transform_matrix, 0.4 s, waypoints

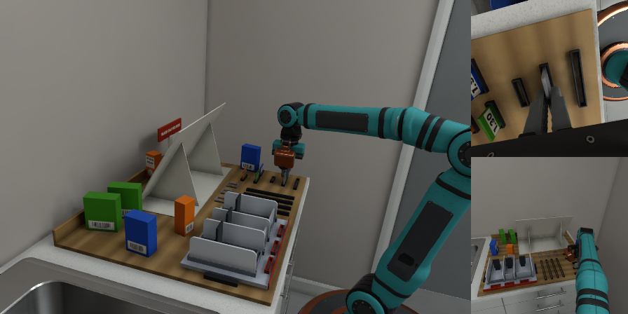R 356 -272 49, 0 0 -100, -96 29 1, 7. Base. Camera 560 901 554, -1 -93 -36, -100 -1 6
matrix: -0.286 -0.958 -0.005 0.356 -0.958 0.286 0.003 -0.272 -0.001 0.005 -1.000 0.049; gripper: 0.007
base: 0.000 0.000 0.000

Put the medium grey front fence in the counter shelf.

matrix: -0.287 -0.958 -0.004 0.356 -0.958 0.287 0.002 -0.271 -0.001 0.004 -1.000 0.060; gripper: 0.000
